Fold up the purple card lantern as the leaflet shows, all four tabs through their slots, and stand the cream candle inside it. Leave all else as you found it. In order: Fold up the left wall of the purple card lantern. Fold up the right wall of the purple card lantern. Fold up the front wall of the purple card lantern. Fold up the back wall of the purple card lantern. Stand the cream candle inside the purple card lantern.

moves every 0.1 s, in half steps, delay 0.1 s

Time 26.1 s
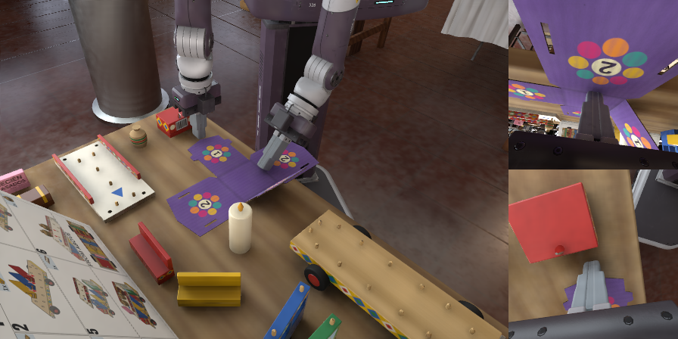C543 R474636427498600503578500563000e482511436 L510635397449574456566500425000e551525437

R505472496
R505470495e502470493
R503480497e498480492
Re498494494
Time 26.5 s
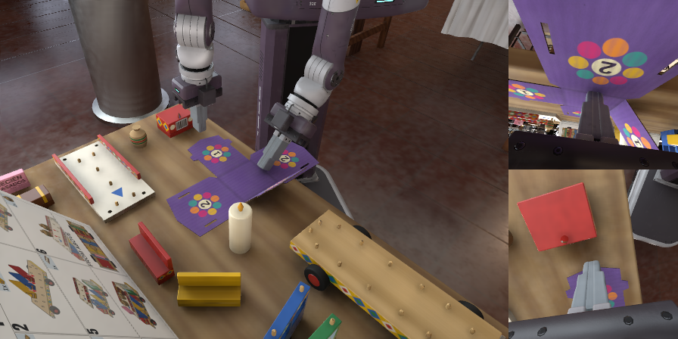C543 R474630427498600503578500563000e483505436 L510635397449574456566500424000e551525436

R502500501
hold
R501498502498498501500
R491506505498488499500
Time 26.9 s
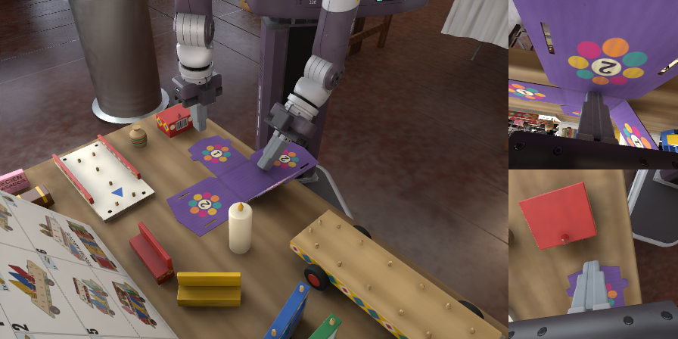C543 R474630426498600503577500563000e482504435 L510635397449574456566500424000e551525436

R483516507498478499500
R485522506497474497500
R491520507497476497500
R495518504498486499500
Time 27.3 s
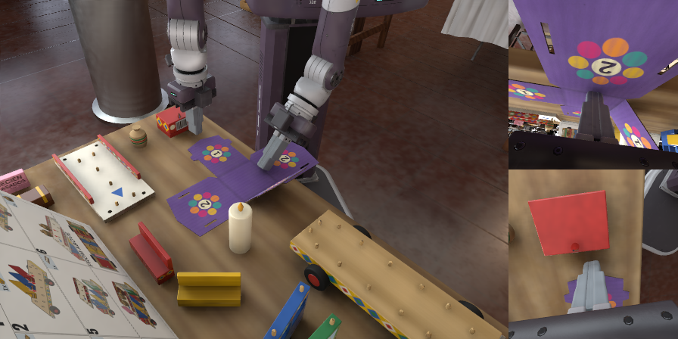C543 R471634427500600500567499574000e478507434 L510635397449574456566500424000e551525436

R499514502
R502510501
R502508499
R500504500
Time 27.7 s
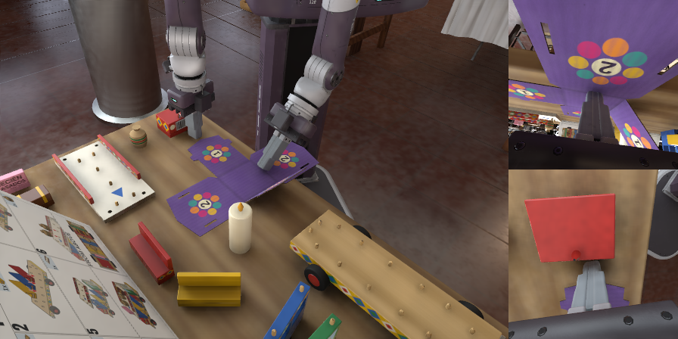C543 R471637428501600500564500577000e476511434 L510635397449574456566500424000e551525436

R500502500
R503502497
R505500496
R507500494
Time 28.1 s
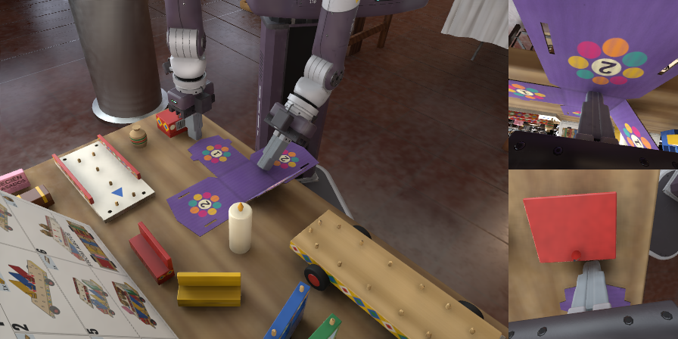C543 R471638427501600500564500577000e476511434 L510635397449574456566500424000e551525436

R507500494
R505500496
hold
R506498498
hold
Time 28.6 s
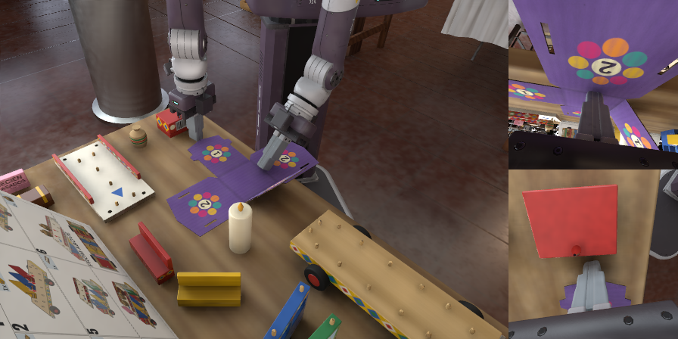C543 R472638427500600500564500577000e477511433 L510635397449574456566500424000e551525436

R506496498
hold
R504496499
R504498499
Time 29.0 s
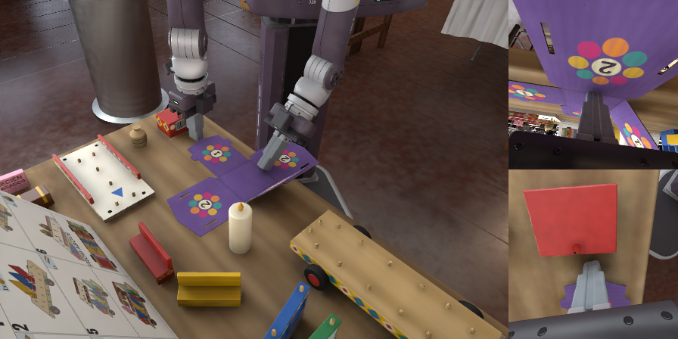C543 R472637427500600500564500577000e478511434 L510635397449574455566499425000e551525436

hold
hold
R506494498
R506490498499500498500
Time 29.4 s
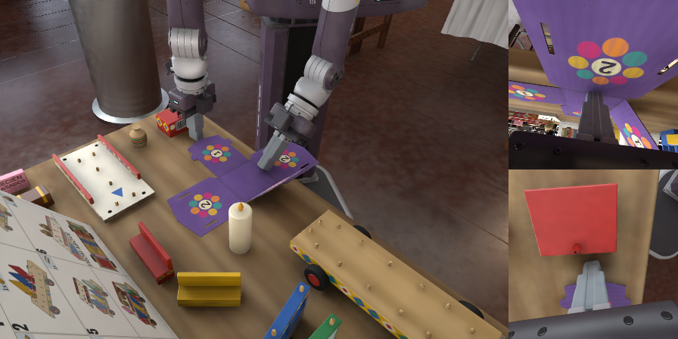C543 R472637426500600500564500577000e477511433 L510635397449574455566499425000e551525436

R508484498
R507480496501500498500
R509474495499500498500
R512470492
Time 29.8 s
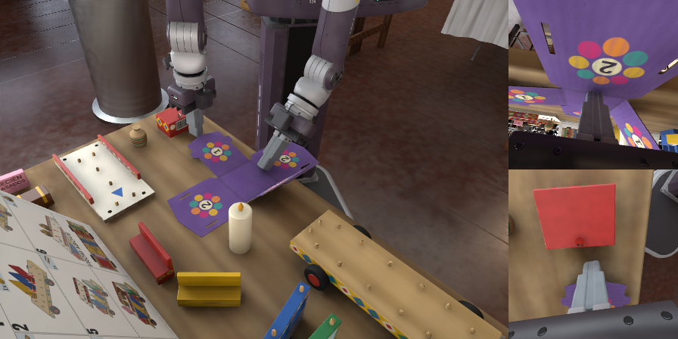C543 R472633426501600501564499577000e477507432 L510635397449574455566499425000e551525436

R514466490495498497500
R514466490495494495500
R516468489494482493500
R518472491493472491500
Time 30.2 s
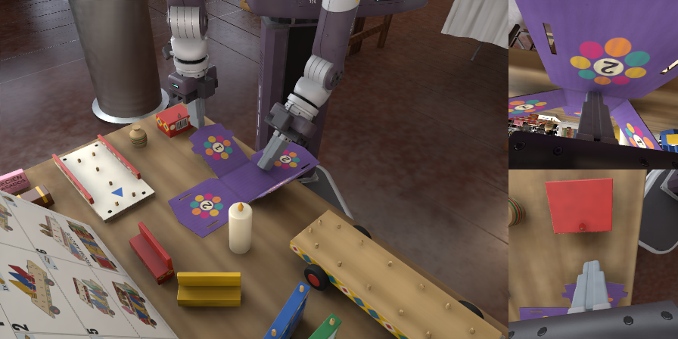C543 R474626424502600498561500579000e477500431 L510635397449574455566499425000e551525436

R519474488491468492500
R517474487491466490500
R518474484493464490500
R520476484491464490500
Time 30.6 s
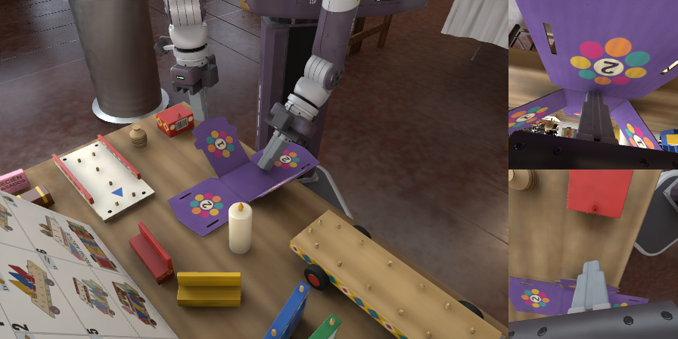C543 R477619421510599494538502593000e473492426 L510635397449574455566499425000e551525436

R522476483488464493500
R522476481486464496500
R521478479487466498500
R521480479485468498500
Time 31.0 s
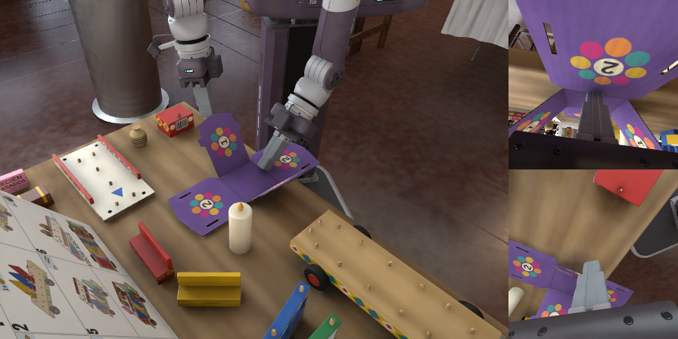C543 R481615417515598489515509598000e473489425 L510635397449574456566500425000e551525436

R521482477482468501500
R522484475480468504500
R522484475481468506500
R524486474481468506500
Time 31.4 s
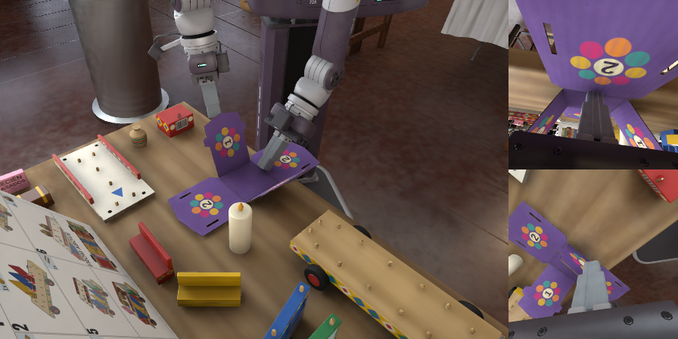C543 R486611412518596480491522597000e477487427 L510635397449574456566500425000e551525436

R526488474479470508500
R529490471478472510540
R541494455481474514540
R553498439484474517540
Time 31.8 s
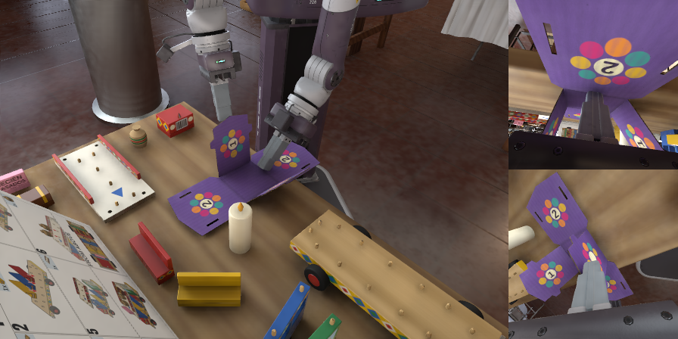C543 R493609403516594469466535587028e488487430 L510635397449574455566500425000e551525436

R560502433487474518540
R562504432488474518540
R560504433492476517526
R560504435494478514500
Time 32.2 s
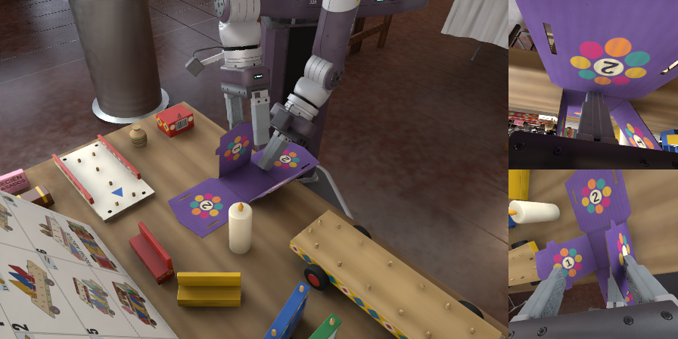C543 R504611390510593464447535577093e499489430 L510635397449574456566500424000e551525436

R557504438497486511500
R549506446502496508500
R533508463513500509500
R517510480523500514500
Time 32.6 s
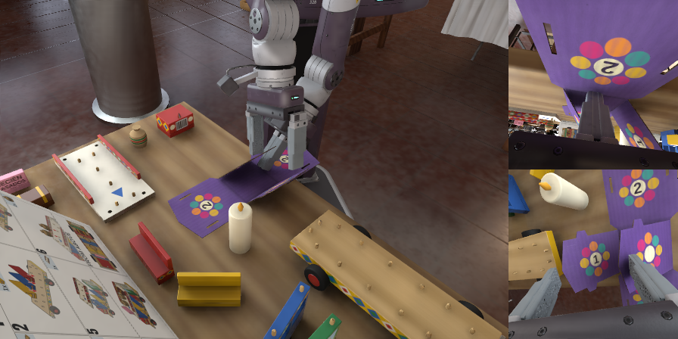C543 R515612378505594466438530572094e509495427 L510635397449574456566500424000e551525436

R506510492529500515500
R499508502531498512500
R485504521529498506500
R471494537524500504500
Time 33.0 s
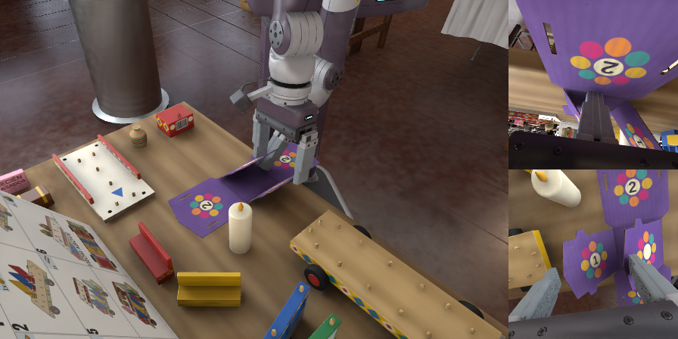C543 R515614377496599487435507576094e514494414 L510635397449574456566500424000e551525436

R458486556516500499500
R449484562511500495500
R455486553507500494500
R467492538505500495500
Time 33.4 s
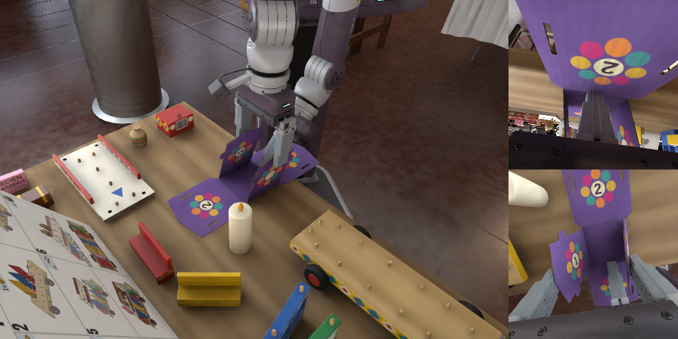C543 R505611389499600498435500576094e506489414 L510635397449574456566500424000e551525436

R483496521503500497500
R494498508
hold
hold
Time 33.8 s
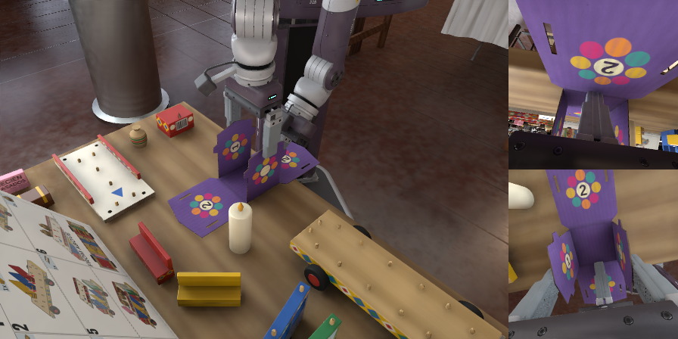C543 R503611391500600500435500576094e504488415 L510635397449574456566500424000e551525436

R499504502
R496510501500498500500
R498512501
R501510502 L504504505503500497500
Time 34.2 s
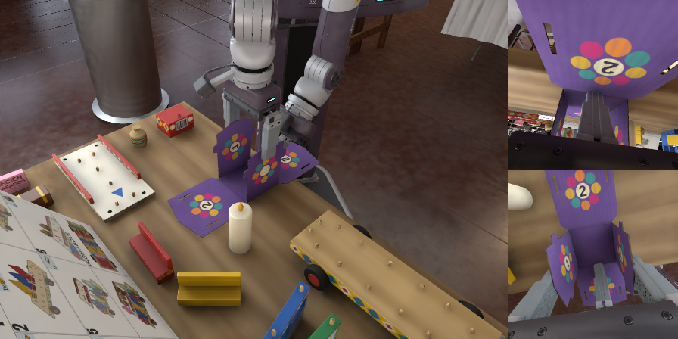C543 R502613391500600500434500576094e504489414 L510635397449574456566500424000e551525436

R501508502 L512494513510500491500
L523480523516500483500
L534472530518500476500
L544474537518498470500
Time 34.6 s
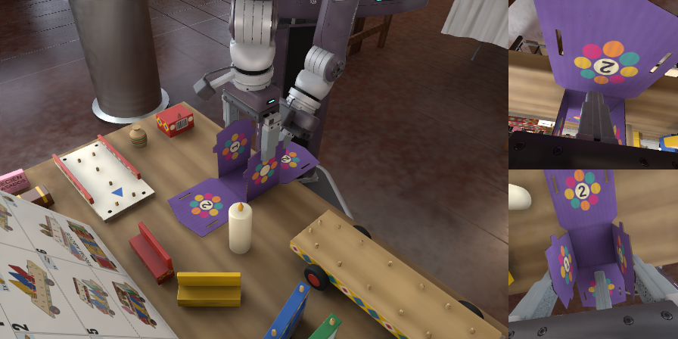C543 R502613391500600500434500575094e504490414 L513632400456581462566500425000e551521437

L555478547520498469500
L565484554522498469500
L573490558523500471500
L574496562523500473500
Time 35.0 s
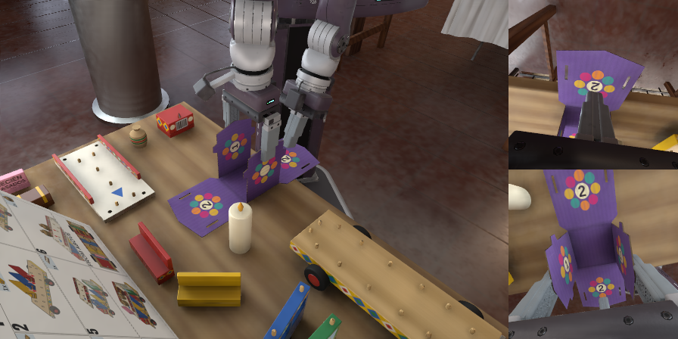C543 R502613391500600501434500575094e504490414 L525628410476594474566497425000e552509439

L565506552526500474500
L551514540526502476500
L532520524525502478500
L517526516522500481500
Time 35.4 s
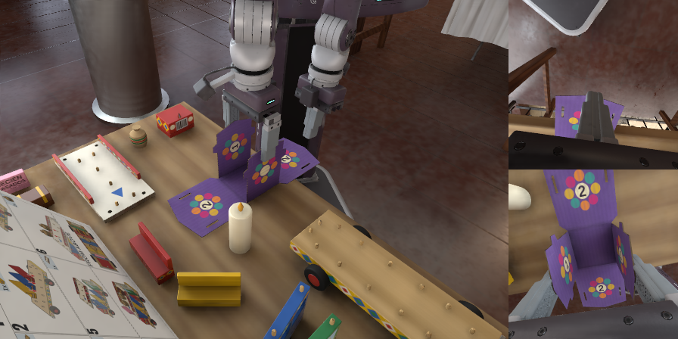C543 R502613391500600501434500575094e504490414 L538630420493599492565498424000e553506439

L509526508513500488500
L503524503
L500518500
L500510500
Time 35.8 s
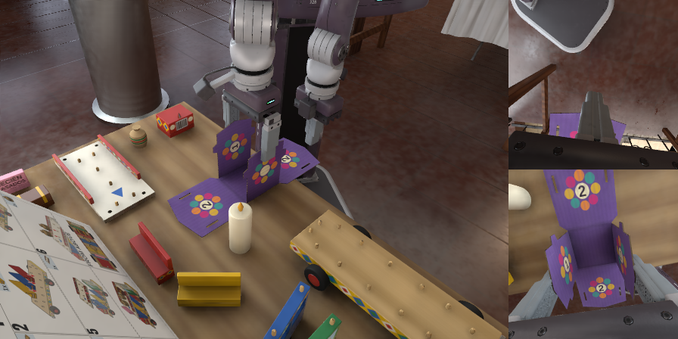C543 R502613391500600501434500575094e504490414 L539636422500600500565500424000e552512437

L500508500
L501508502
hold
hold
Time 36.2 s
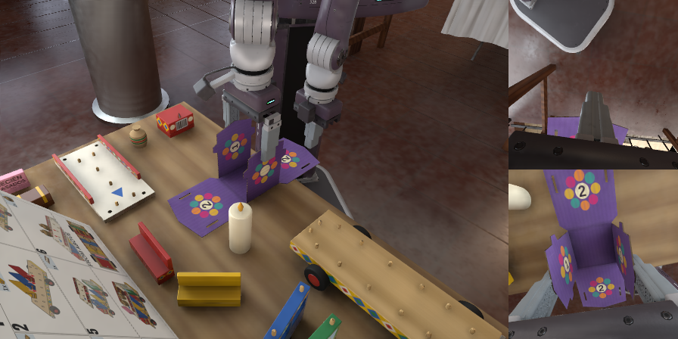C543 R502613391500600501434500575094e504490414 L539638422500600500565500424000e552514437

hold
L496500495
L491502490
L489500491
L492498494
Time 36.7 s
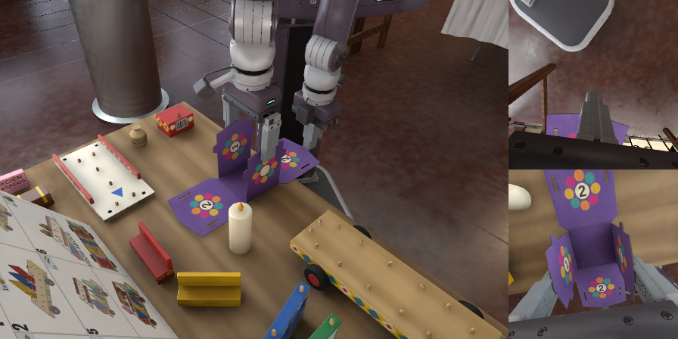C543 R502613391500600501434500575094e504490414 L538639420500600500565500424000e551515437

L497494497
L497490497
L497486497
L495482497
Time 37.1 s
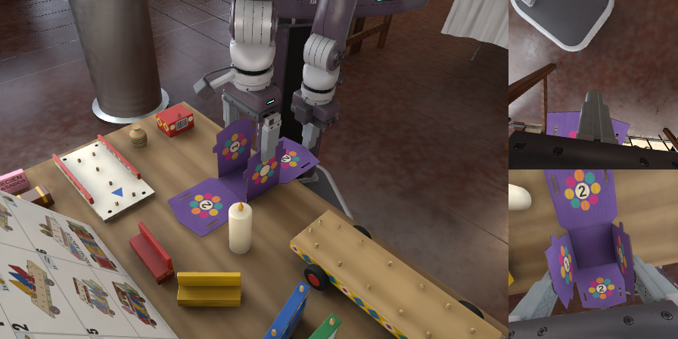C543 R502613391500600500434500576094e504490413 L537637420501600500565500424000e551514437

L495472495
L491462492499500502500
L484450488495500505500
L479442483488500510500
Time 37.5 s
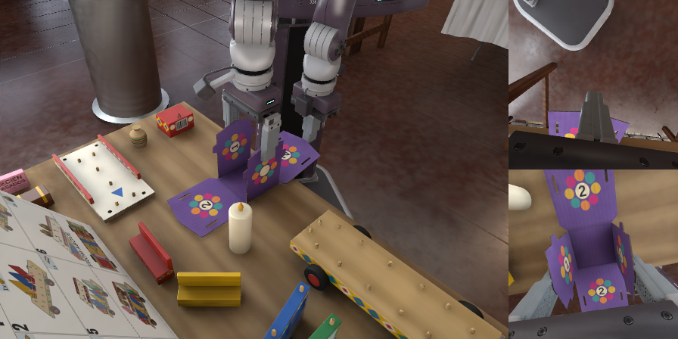C543 R502613391500600500434500576094e504490413 L537631419500600500565500424000e552510437

L473442479482500516500
L469448473475500522500
L467454472474500524500
L465458473474500524500
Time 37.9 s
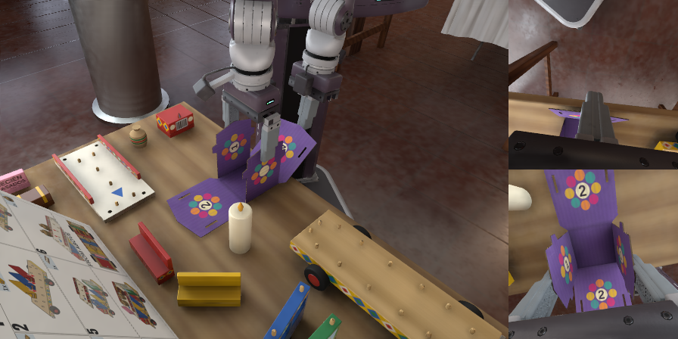C543 R502613391500600500434500575094e504490413 L531619414488598486565497424000e554499441

L465464471474498524500
L461468465476498524500
L457474465477498523500
R503506503 L457478467477498523500
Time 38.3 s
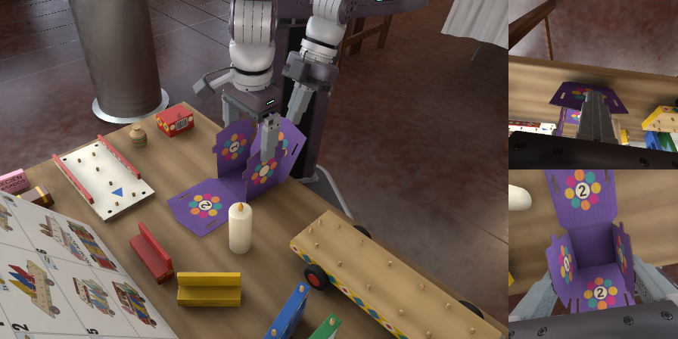C543 R502613391500600500434500575094e504490413 L523612407471590468567495426000e556495444

L475488478485500515500
L492496494
hold
hold
hold
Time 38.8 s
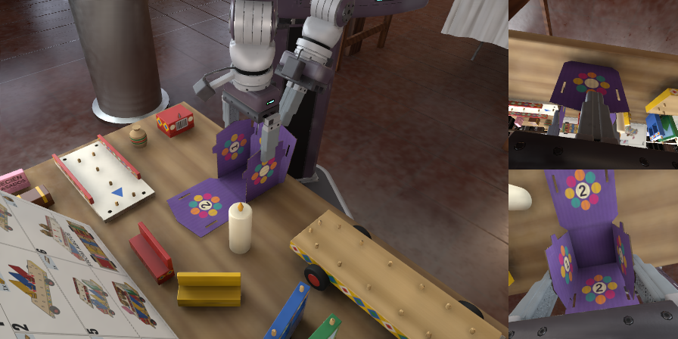C543 R502613391500600500434500575094e504490414 L518610403464585461567494426000e555496444

L502498501
L496498495
L484496486
L479494483
L479494485
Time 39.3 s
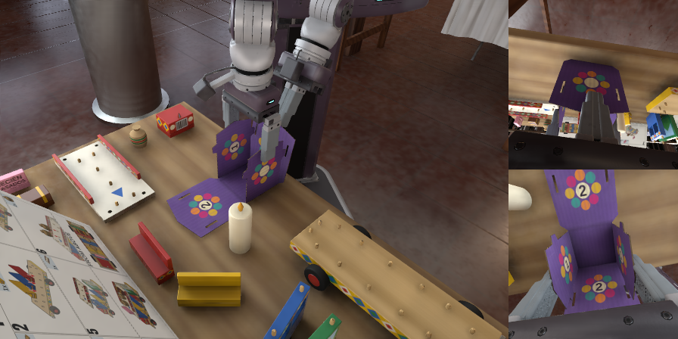C543 R502613391500600500434500575094e504490414 L516610402464585461567494426000e555497444

L487496489
L492498494
R504498505 L500496500
R504480505 L506494507
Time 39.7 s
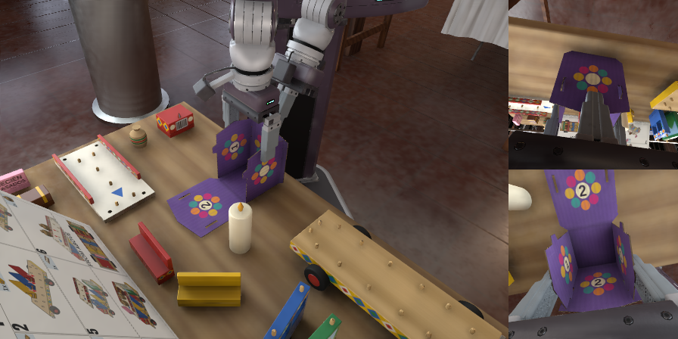C543 R502613391500600500434500575094e504490414 L513609399464585461567494426000e554498444

R492458494 L509490508503500497500
R471438477 L504488505514500490500
R449446460500502500460 L498486501518500482500
R434474444500500500460 L495486497519502480500
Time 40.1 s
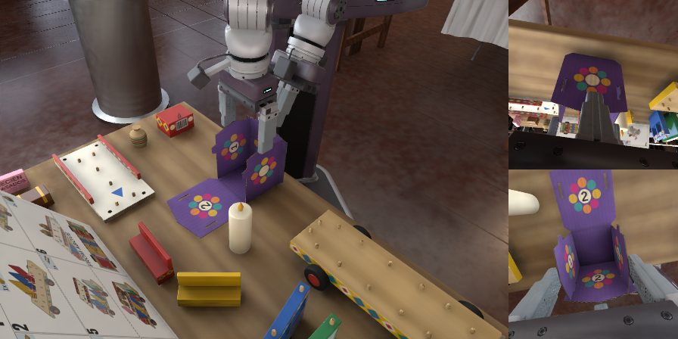C543 R499605389500600500434500575094e502484417 L514608400467588465567495426000e554496444

R426502436500500500460 L495484497521502479500
R423518435501500502460 L497484497521500479500
R426528438501500502460 L498484499522500481500
R429538441500500500478 L498484499522502481500
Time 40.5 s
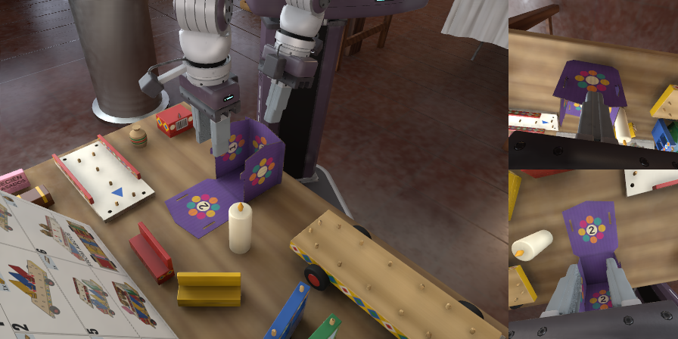C543 R484604376501600501435500576022e493489413 L512605398481596479566497425000e553495443

R435550448 L495490497516502485500
R443564454 L490504495
R457578465 L493512496502500499500
R473588477497500503500 L498514499501500502500
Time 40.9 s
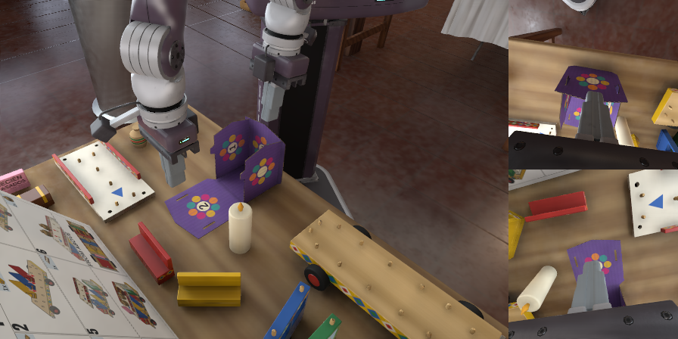C543 R470615364502600502435500576000e484504405 L511603397491599490565499424000e551499441

R486580487 L500512500
R495562495 L501510502501500502500
R498544499 L503508503
R500532500
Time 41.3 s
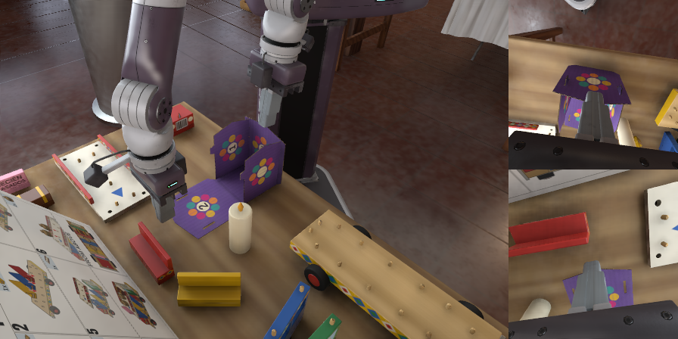C543 R466632360501600501435500576000e481521401 L510606397489599491565500424000e551501440

R500522500
R500512500
R502508501
R502508501
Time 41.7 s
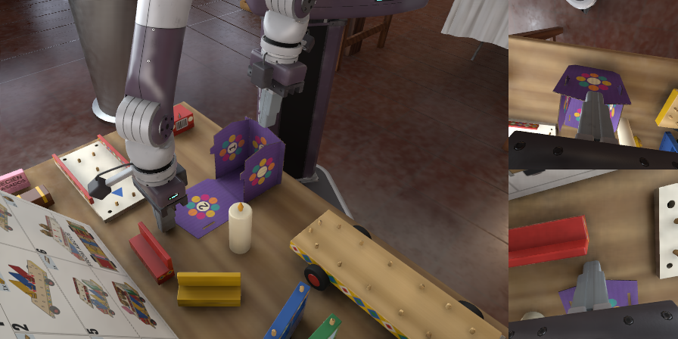C543 R465637360501600500435500576000e480526401 L510606397489599491565500424000e551501440

hold
R501504502
hold
hold
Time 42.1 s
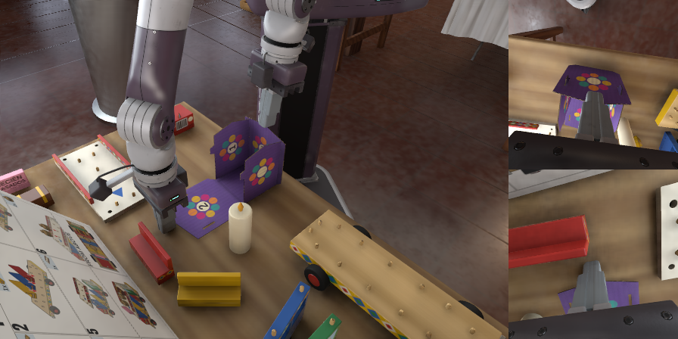C543 R466638360501600500435500576000e481527401 L510606397489599491565500424000e551501439

R503502503
hold
R505500505
R506500507
R506500507
R506500507
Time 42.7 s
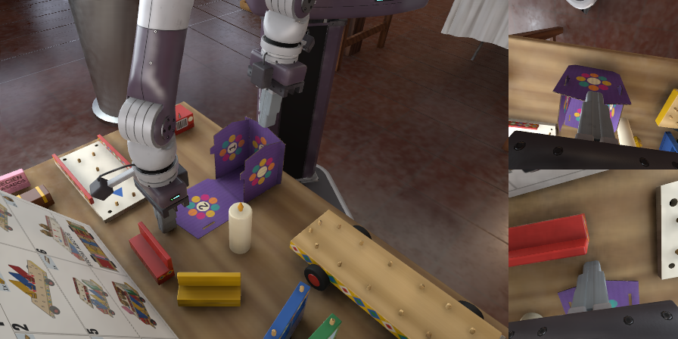C543 R466638360500600500435500576000e481526401 L510606397489599491565500424000e551501439

R506498507
R506496507
R506494507
R506490507
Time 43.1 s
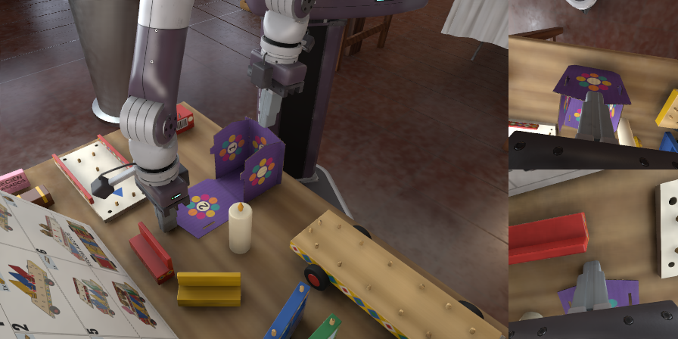C543 R466638360500600499435500576000e481525401 L510606397489599491565500424000e551501439

R509484508
R509478510503502497500
R510472512
R512468513505500496500
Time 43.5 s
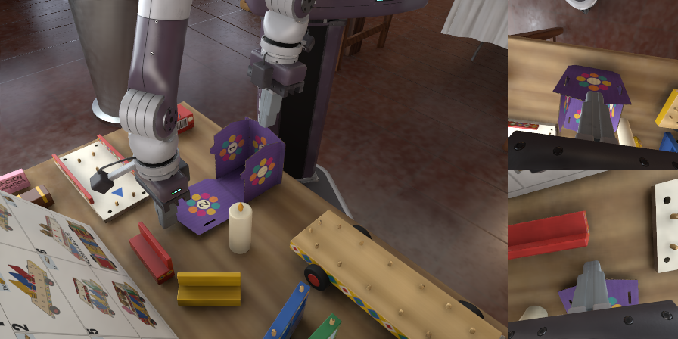C543 R466634360500600500435501576000e481522401 L510606397489599491565500424000e551501439

R518462518507498494500
R521456521508500491500
R529448529516500483500
R540444538522500475500
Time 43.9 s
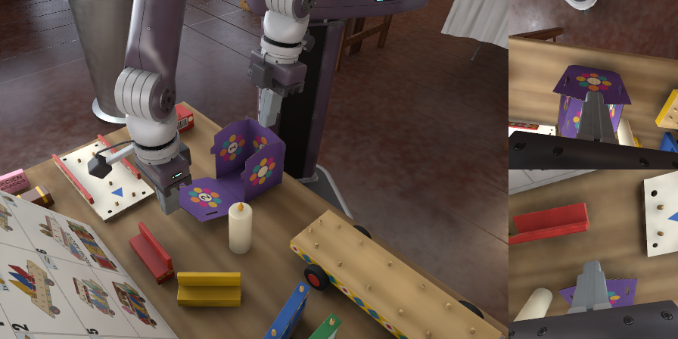C543 R469626362503600502435501576000e482515402 L510606397489599491565500424000e551501439

R547444541523500473500
R549448542522500475500
R550458544514500484500
R550466544506500492500
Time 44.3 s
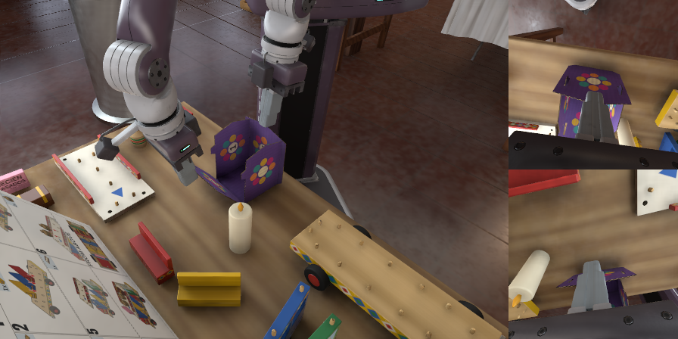C543 R478615370520596517435500576000e482508404 L511606397489599491565500424000e551501439

R547476541
R542484536
R533492528
R523496521
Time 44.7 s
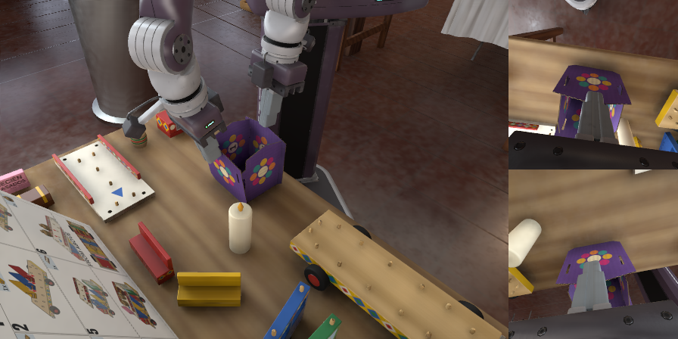C543 R487610378523595519435500576000e486499407 L510606397489599491565500424000e551501439

R515498515
R511498509
hold
hold
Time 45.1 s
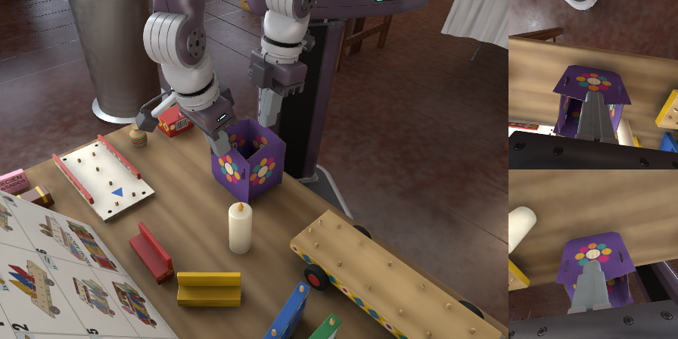C543 R490609381523595519435500576000e488497408 L511606397489599491565500424000e551501439

hold
R496486499 L503492503
R490472488500500500540 L509476508500500500540
R499456467493500506540 L535470527501500498540
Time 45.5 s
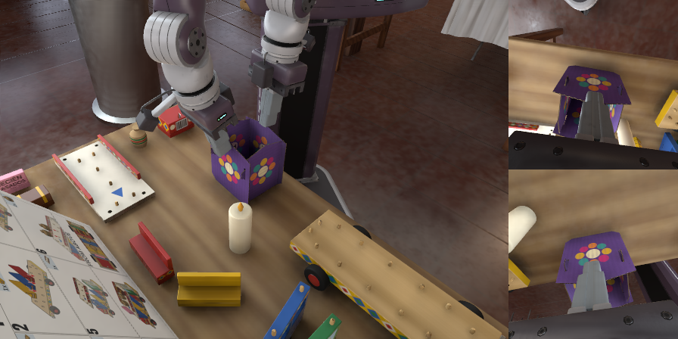C543 R490608381523595520435500576000e488497408 L511605397490599491565500424000e551501440

R515448452489500513540 L564472548503500495540
R529456433487500518530 L582472562505500495540
R536476421485498519500 L587472564505500495540
R536498415484498517500 L587474564507500494521
